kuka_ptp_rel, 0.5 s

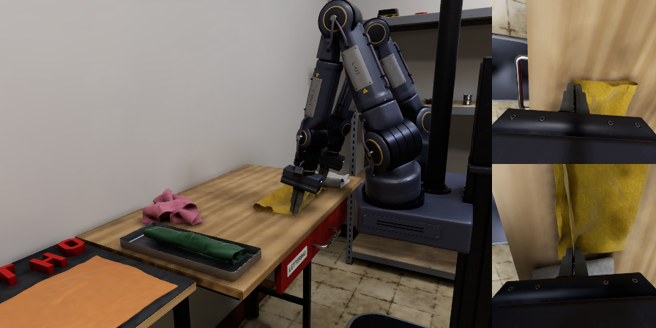R joints -54 43 -32 133 -40 4 -28, 352 -76 824, 27 3 -96, 96 9 27, 2. L joints -38 32 -43 142 -29 0 124, 326 207 824, 23 2 -97, 97 8 23, 2. Torso joints 488. Base. Camera -107 1166 1219, 52 -82 -24, -85 -53 -3

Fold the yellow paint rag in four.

R: PTP_REL {A1 0.71, A2 -4.11, A3 1.82, A4 -0.02, A5 0.76, A6 4.72, A7 -0.32}
R: GRIP(3.0)
L: PTP_REL {A1 0.08, A2 -1.12, A3 0.45, A4 -0.14, A5 -0.57, A6 1.09, A7 -0.73}
L: GRIP(2.5)
